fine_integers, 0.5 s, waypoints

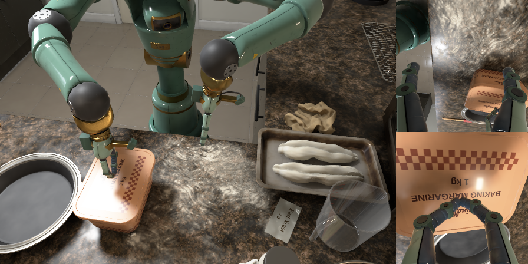R 523 14 111, 18 7 -98, 98 10 19, 0, tips 0 -6 95, 0 2 96. L 396 186 159, -6 -16 -99, 99 10 -7, 83, tips 0 50 97, 0 -49 97. Camera 824 256 612, -66 -13 -74, -17 98 -2
52301,1372,11147,20320,22629,2672,0,0,-603,9543,0,167,9626,39623,18573,15895,20465,22809,-2446,8320,0,4953,9672,0,-4943,9697

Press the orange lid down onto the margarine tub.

52239,1337,9103,20324,22634,2685,24,0,-191,9411,0,-403,9346,39550,18569,15924,20469,22815,-2439,8320,0,4892,9691,0,-4935,9702
